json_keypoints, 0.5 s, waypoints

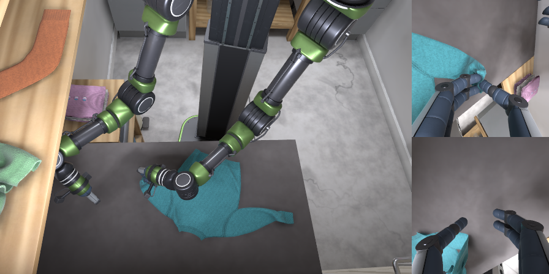R 563 -425 139, 6 10 -99, -51 -85 -12, 45, tips 0 -32 146, 12 31 147, -12 30 146. L 456 -249 136, -14 -48 -87, -24 -83 50, 0, tips 0 6 143, 12 -7 145, -12 -7 145. Base. Camera 734 -39 1186, -42 -1 -91, -17 98 7
{"right": {"points": [556.0, -437.1, 258.2, 579.7, -397.1, 142.9, 546.7, -452.6, 135.2], "thumb": [0.0, -31.7, 145.5], "index": [11.5, 30.6, 146.7], "middle": [-11.5, 30.5, 146.5]}, "left": {"points": [472.7, -191.5, 240.3, 453.5, -257.4, 141.4, 458.4, -240.8, 131.4], "thumb": [0.0, 6.5, 143.2], "index": [11.5, -7.1, 145.5], "middle": [-11.5, -6.8, 145.1]}, "base": [0.0, 0.0, 0.000]}

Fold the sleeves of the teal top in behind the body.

{"right": {"points": [556.0, -437.2, 258.2, 579.7, -397.0, 142.9, 546.5, -452.8, 135.1], "thumb": [0.0, -31.2, 145.5], "index": [11.5, 30.4, 146.7], "middle": [-11.5, 30.3, 146.5]}, "left": {"points": [497.3, -137.8, 292.6, 483.7, -205.3, 193.8, 487.1, -188.1, 183.6], "thumb": [0.0, 0.8, 140.8], "index": [11.5, -2.8, 143.8], "middle": [-11.5, -2.2, 143.2]}, "base": [0.0, 0.1, 0.000]}
